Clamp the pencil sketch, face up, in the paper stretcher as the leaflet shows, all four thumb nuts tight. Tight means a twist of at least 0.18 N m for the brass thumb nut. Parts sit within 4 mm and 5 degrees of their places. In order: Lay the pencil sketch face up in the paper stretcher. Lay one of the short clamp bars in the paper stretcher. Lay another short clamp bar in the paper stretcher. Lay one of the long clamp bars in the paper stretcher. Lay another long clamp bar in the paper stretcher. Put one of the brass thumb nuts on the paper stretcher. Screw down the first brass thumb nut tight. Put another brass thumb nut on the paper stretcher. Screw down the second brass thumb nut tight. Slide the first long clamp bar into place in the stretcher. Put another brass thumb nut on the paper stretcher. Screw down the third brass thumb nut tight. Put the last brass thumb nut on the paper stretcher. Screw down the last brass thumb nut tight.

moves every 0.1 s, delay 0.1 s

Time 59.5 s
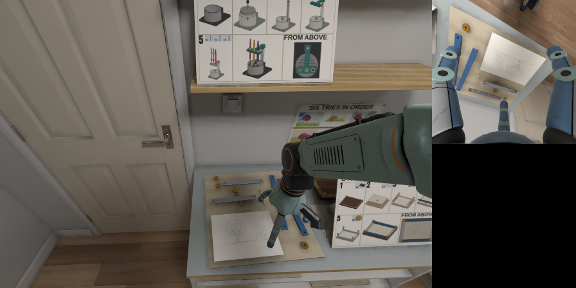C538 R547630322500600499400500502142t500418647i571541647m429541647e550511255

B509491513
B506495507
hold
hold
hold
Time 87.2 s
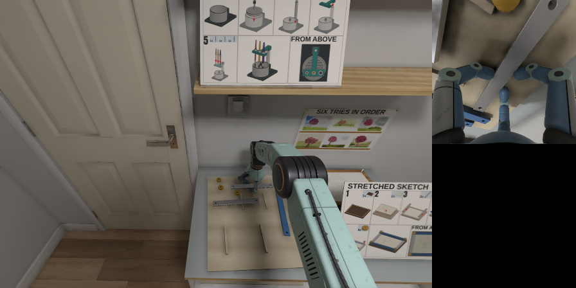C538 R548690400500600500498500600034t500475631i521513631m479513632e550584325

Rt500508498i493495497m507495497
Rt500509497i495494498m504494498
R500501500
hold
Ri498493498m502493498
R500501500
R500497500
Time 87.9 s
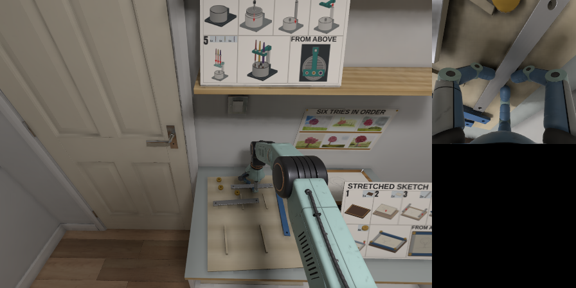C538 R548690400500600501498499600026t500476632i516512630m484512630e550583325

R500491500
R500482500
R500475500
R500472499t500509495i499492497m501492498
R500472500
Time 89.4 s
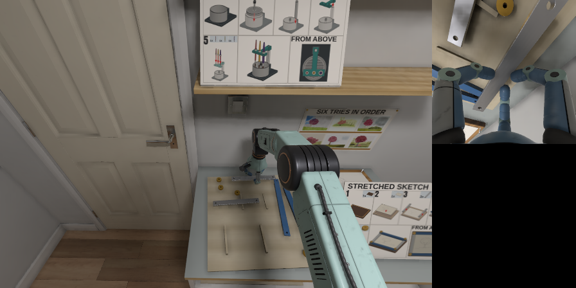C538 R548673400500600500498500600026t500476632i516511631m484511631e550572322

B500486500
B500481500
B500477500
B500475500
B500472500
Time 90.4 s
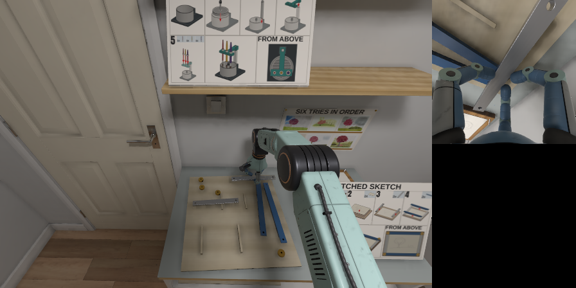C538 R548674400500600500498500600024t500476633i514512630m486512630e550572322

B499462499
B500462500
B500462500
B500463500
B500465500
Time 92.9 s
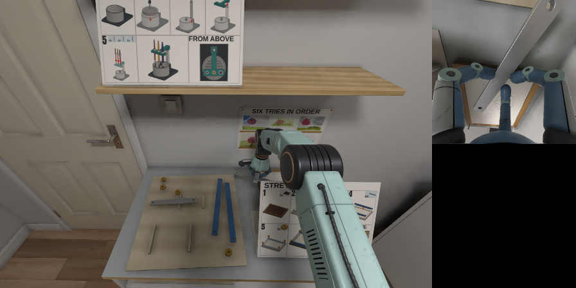C538 R551674399500600500542500591024t500476633i514512630m486512630e552572321

R508500499500527500500
R508500498500527500500
R507500498500527500500
R507500498500527500500
R507500498500527500500
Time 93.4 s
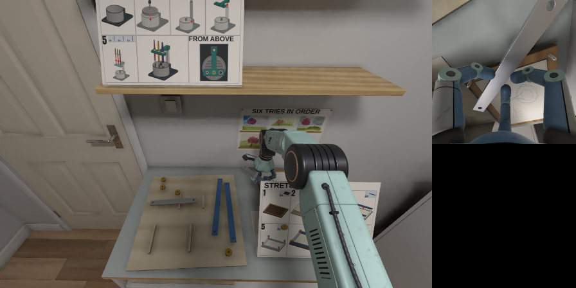C538 R556674398500600500582500558024t500476633i514512630m486512630e554571321

R508500499500527500500
R508500499501527500500
R507502499501523500500
R505504499500518500500
R503507499500512500500
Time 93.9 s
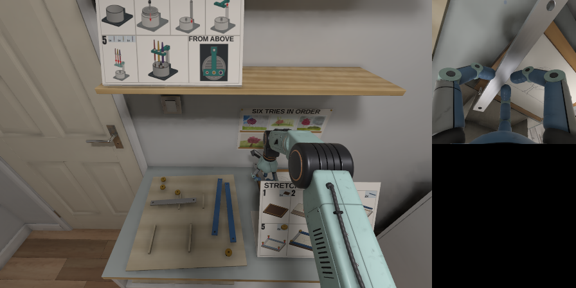C538 R560675397500600500599500512024t500476633i514512630m486512630e556570321

R502508499500507500500
R501507499500503500500
R500505500
hold
hold
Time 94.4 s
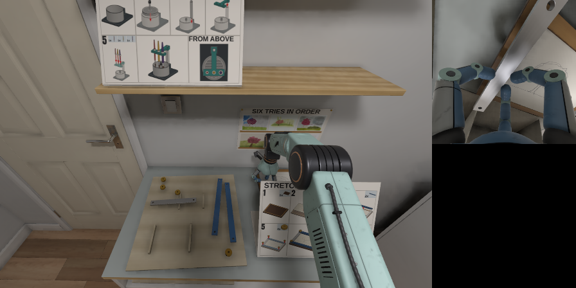C538 R561678397500600500600500499024t500476633i514512630m486512630e556573321

hold
R500502499501500500500
R500504498502500500500
R500505498
R500506500
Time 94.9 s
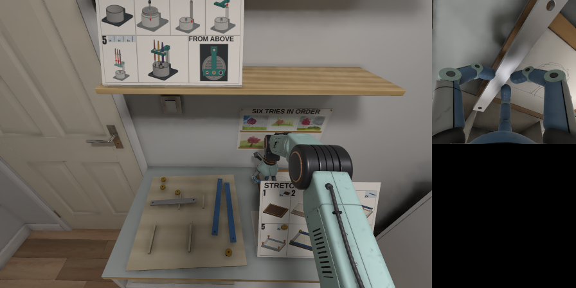C538 R561680397500600502600500500024t500476633i514512630m486512630e556572321

R500507500
R500506500
R500504500
R500502500
R500501500
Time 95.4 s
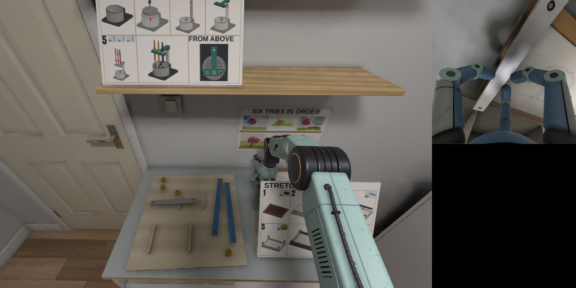C538 R561683396500600501600500500024t500476633i514512630m486512630e556574322

hold
hold
hold
R500501500
R500503500
R499506500
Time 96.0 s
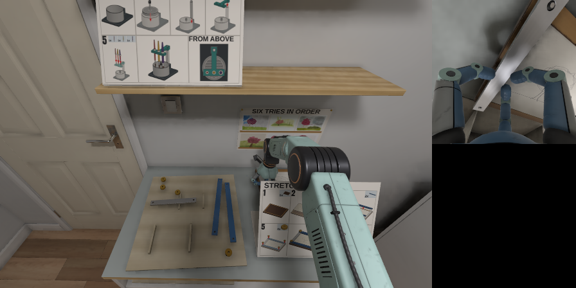C538 R561683397500600502600500500024t500476633i514512630m486512630e556574322

R499507500
R500506500
R500505500t500506497i498495497m502496498
Rt500502499i499498499m501499499
Rt500499500i501501501m499501501
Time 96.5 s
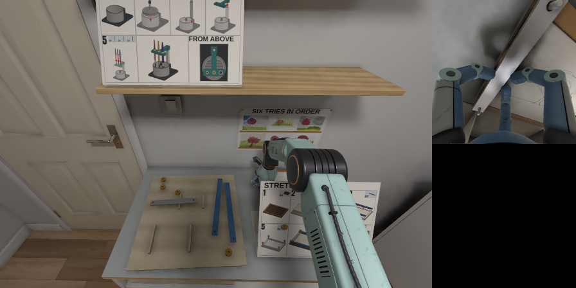C538 R561686397500600502600500500024t500476633i514512630m487512629e556576323

Rt500497500i503502501m497502501
Rt500495500i506503501m494503501
Rt500495501i509503502m491503502
Rt500498500i507501502m492501502
Rt500501500i505500502
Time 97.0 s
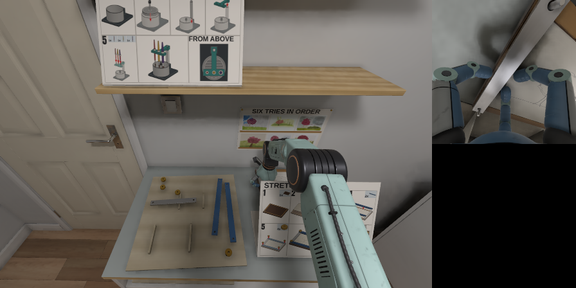C538 R561687397500600502600500500036t500470633i520515631m480515631e556576323

hold
Rm498500501
Ri501500500m498500501
Rm498500501
Rm498500501
Rt500498500i503501500m495501501
R500497499
R500493499m495502501
R500487500m499501501
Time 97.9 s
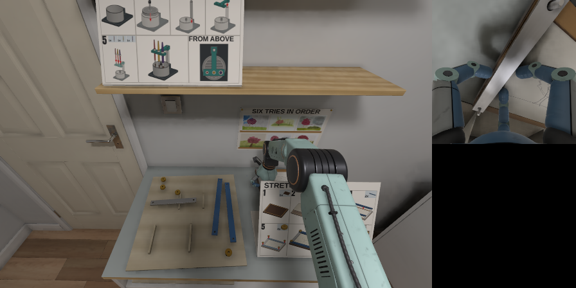C538 R561686396500600501600500500043t500471633i525515633m474514633e556576322

R499482500499500500500m501500500
R496479499499499500500
R490479498499496500500
R478484496499491500500
R467489495499487500500
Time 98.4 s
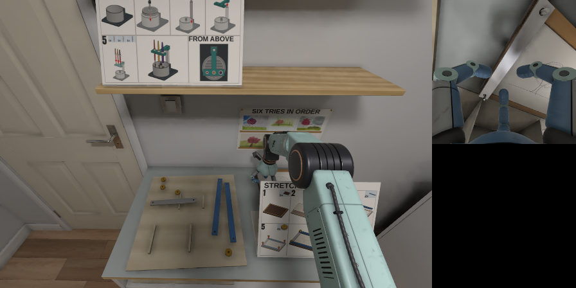C538 R558677396500600501600500502045t500470633i526515633m473515633e555570320

R457495493499483500500
R449498491499480500500
R446500490500479500500
R445500490500479501500
R446500491500479501500
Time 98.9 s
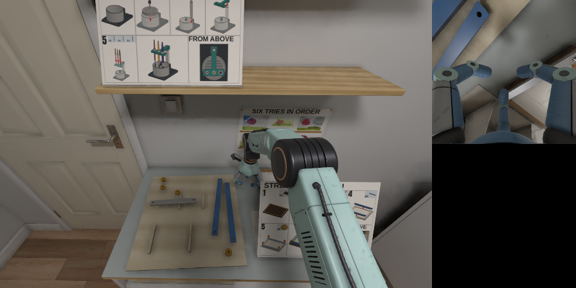C538 R532674392500600500592500538045t500470633i526515633m473515633e540565318

R447500491500479500500
R446500490500479500500
R446500490500479500500
R447500491500479500500
R446500491499478501500
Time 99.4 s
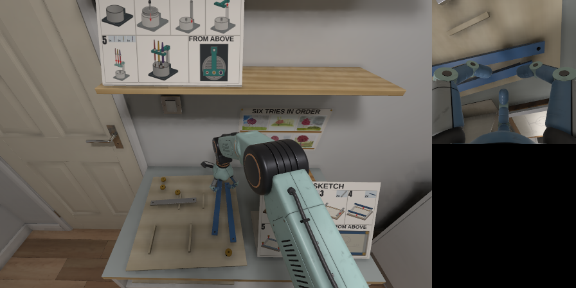C538 R505673387501600500573499568045t500470633i526515633m473515633e528566316

R446500490499479501500
R445500490500479500500
R446501490500479500500
R447500490500479501500
R447500491500479501500
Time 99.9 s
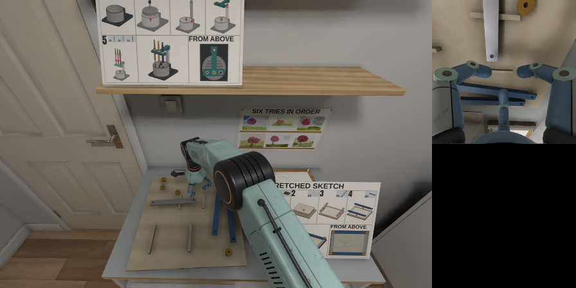C538 R475674382501600500540500592045t500470633i526515633m473515633e512574313

R447500491500479500500
R452503491501481500500
R459505493501484501500
R472508495501489501500
R483512497501493501500
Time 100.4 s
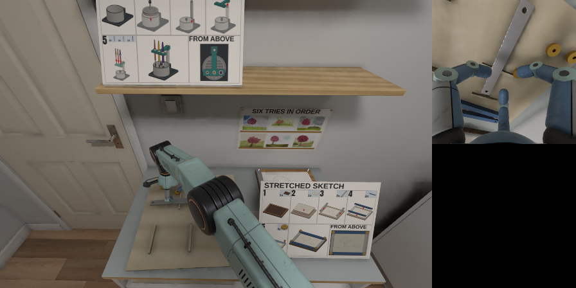C538 R449674378500600500504500600045t500470633i526515633m473515633e498591309

R492513499
R498513500
R500510500
R500506500
R500503500
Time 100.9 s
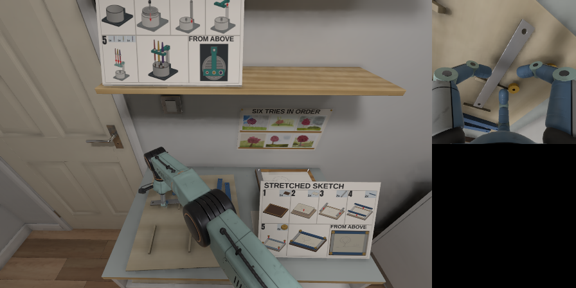C538 R444681377500600501498499600045t500470633i526515633m473515633e496599308

hold
hold
hold
R503500501500500499500
R507501501500500498500
R511503501499500496500
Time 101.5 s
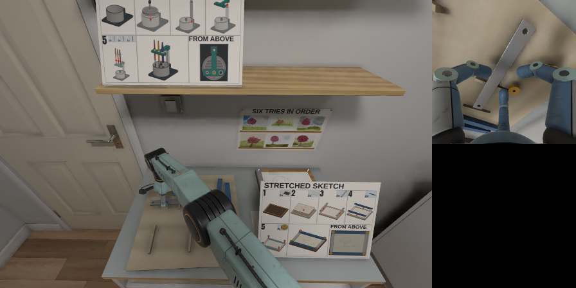C538 R445681377500600501498499600045t500470633i526515633m473515633e496600309

R513505502499500495500
R510510501499500496500
R506512500
R503513500500500499500
R501510501
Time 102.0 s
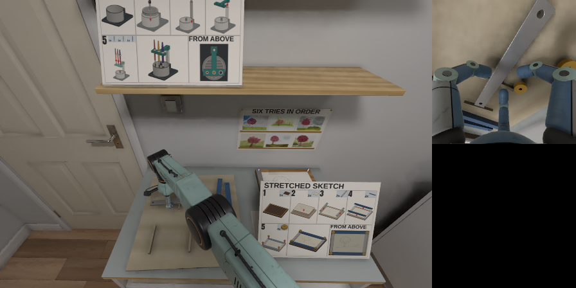C538 R450685377506600500498501600045t500470633i526515633m473515633e497605309

R500508500
R500504500
hold
hold
hold
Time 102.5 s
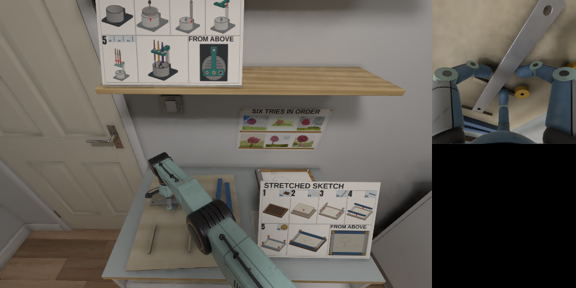C538 R450688378506600500498500600045t500470633i526515633m473515632e497610309

Rt500506500i490494500m510495500
hold
Rt500506500i494496500
Rt500499499i500500499
Rt500502498i497497497m502498498
Rt500505497i492495495m505496496
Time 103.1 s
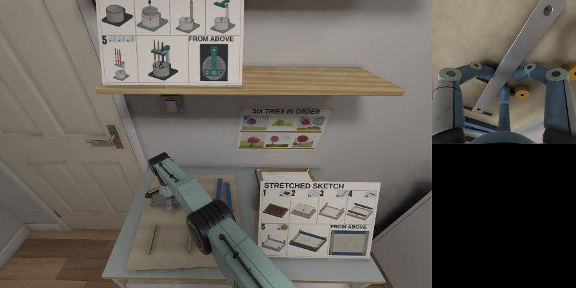C538 R450689378506600500498500600031t500474633i519512633m482511633e497610309

Rt500509496i489493494m508494494
R500500500i492494495
Rt500510495i494493496m506494496
Ri497493498m504494497
hold
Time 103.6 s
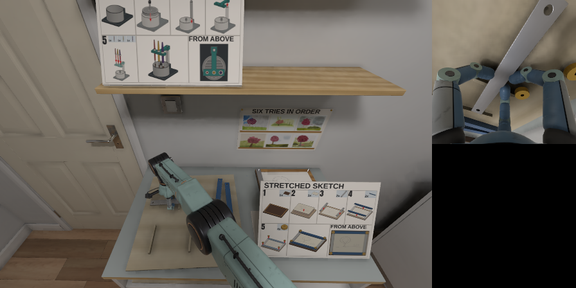C538 R450689377506600500498500600022t500475632i512510630m487510630e497611309

Rt500509496i494494496m506494496
hold
R500498500
R500494500
R500487500
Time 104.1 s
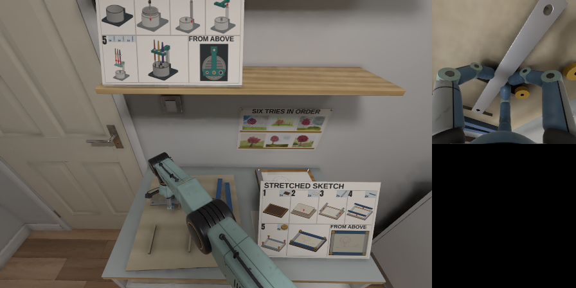C538 R450688377506600500498500600020t500475633i510510630m489510630e497610309

R500480500i497495497m503495497
R500475500t500508496i498495498m502495498
R500474500m502496498
R500478500t500507496i499496498m501496498
R500485499i499496499m501496499
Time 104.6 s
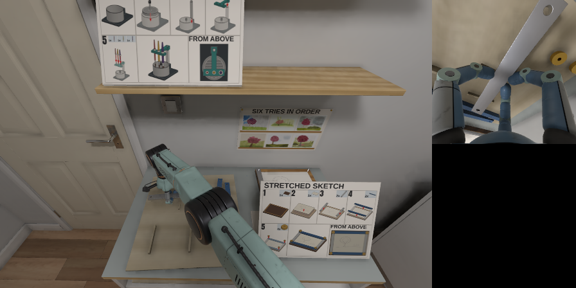C538 R450677378506600500498500600020t500475633i510510630m489510630e497598309

R500491499t500507497i500496499m500496499
hold
hold
hold
B500498500
Rt500506497 B500492500
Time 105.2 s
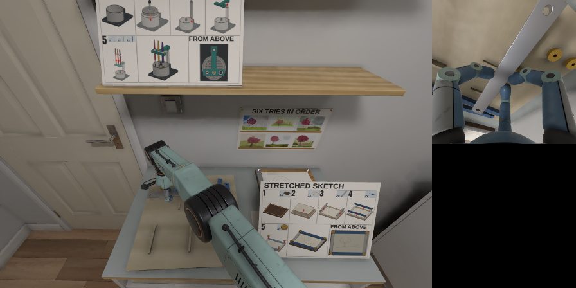C538 R450674377506600500498500600021t500475633i511510630m488510630e497595309

R501499500 B499485500
Rm500497499 B499478500
B499473500
B499469500
B499468500
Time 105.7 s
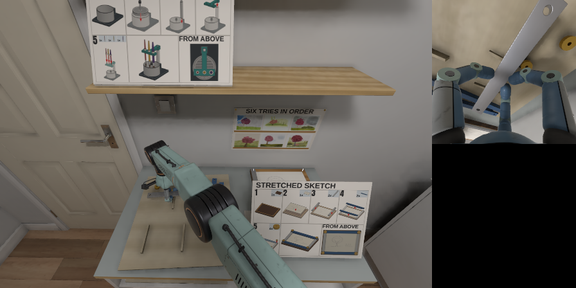C538 R450673378506600500498500600021t500475633i511510630m488510630e497595309

B499468500
B499471500
B499475500
B500481500
B500488500
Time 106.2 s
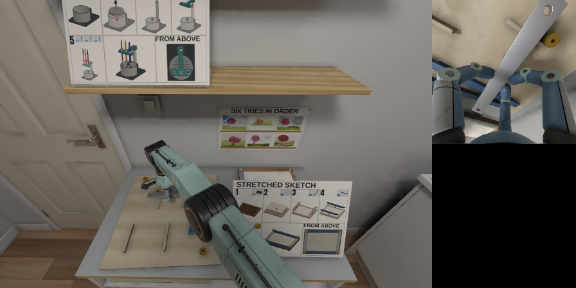C538 R450673378506600500498500600021t500475633i511510630m488510630e497595309

hold
hold
R499500500 B500500500
R503500502500498501500
R509499503500496503500
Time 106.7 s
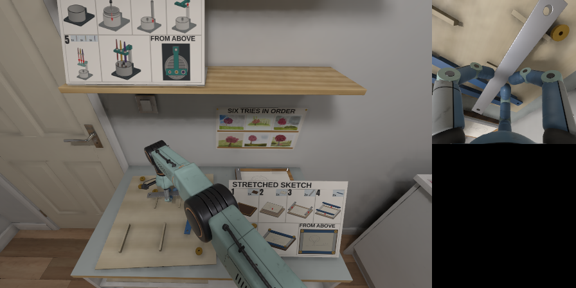C538 R450673378506600500498500600021t500475633i511510630m488510630e498595309

R517499506500492504500
R526500510500487504500
R537500514499482502500
R545499517499479501500
R549500516500479501500
